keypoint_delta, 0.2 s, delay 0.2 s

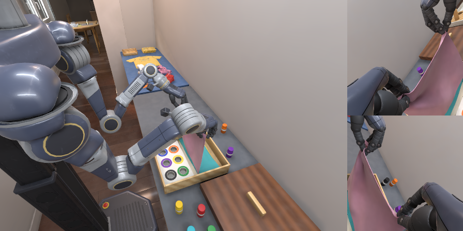R 110 471 463, 14 98 11, 54 -17 83, 0, tips 15 41 125, 22 49 125, 9 52 127, -12 47 121, -27 49 110. L 28 491 662, 18 98 -10, -96 19 22, 0, tips 14 -50 121, 22 -57 127, 4 -55 125, -13 -48 122, -27 -50 109. Base. Camera 750, 0 63 78, 100 1 0

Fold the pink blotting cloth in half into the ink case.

R510520501499500500499500500t505538478i497478489m496486492r500500500l500500500 L506520501500500500500500500t502494498i498514495m500505497r500500500l500500500 B500500500
